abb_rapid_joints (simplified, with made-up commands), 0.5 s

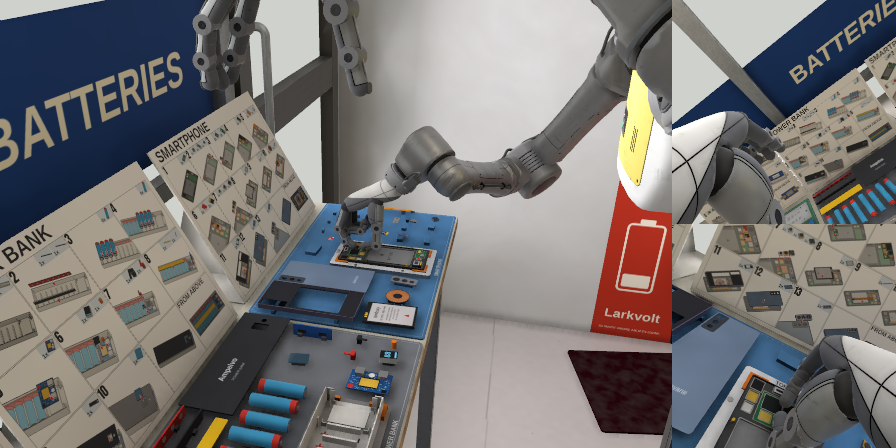R joints 24 25 -50 116 4 -84 69, 566 -67 878, 4 17 -98, 100 -5 3, 0, tips 18 39 121, 19 63 123, 7 46 76, -11 43 70. L joints 16 94 26 117 94 -94 33, 484 506 1345, 0 0 -100, -100 0 0, 104, tips 9 10 133, 25 -112 135, 6 -113 135, -11 -113 131. Torso joints 792. Base. Camera 299 1016 1464, 25 -87 -43, -96 -27 -1
T_ROB_R: MoveAbsJ [23.7,25.3,-49.8,116.5,3.6,-83.7,68.6], v10, fine, tool0;
T_ROB_R: g_MoveTo 0.0;
T_ROB_R: Set_thumb [17.9,39.4,121.3];
T_ROB_R: Set_index [18.9,62.7,122.5];
T_ROB_R: Set_middle [7.2,46.1,76.5];
T_ROB_R: Set_ring [-10.6,43.5,69.7];
T_ROB_L: MoveAbsJ [16.4,94.4,26.3,116.7,93.8,-93.8,32.7], v10, fine, tool0;
T_ROB_L: g_MoveTo 103.7;
T_ROB_L: Set_thumb [8.8,9.9,133.1];
T_ROB_L: Set_index [24.9,-112.5,134.8];
T_ROB_L: Set_middle [6.5,-112.6,135.3];
T_ROB_L: Set_ring [-11.4,-113.3,131.3];
Set_torso [791.7];
Set_base [0.0,0.0,0.0];

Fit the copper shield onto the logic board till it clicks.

T_ROB_R: MoveAbsJ [18.5,33.1,-46.7,127.1,6.1,-85.6,67.5], v150, fine, tool0;
T_ROB_R: g_MoveTo 10.0;
T_ROB_R: Set_thumb [16.4,31.6,122.9];
T_ROB_R: Set_index [17.4,69.8,123.4];
T_ROB_R: Set_middle [6.2,46.3,79.7];
T_ROB_R: Set_ring [-10.6,43.7,70.5];
T_ROB_L: MoveAbsJ [16.3,94.3,26.6,116.8,93.8,-94.0,32.8], v10, fine, tool0;
Set_base [0.0,0.1,0.0];
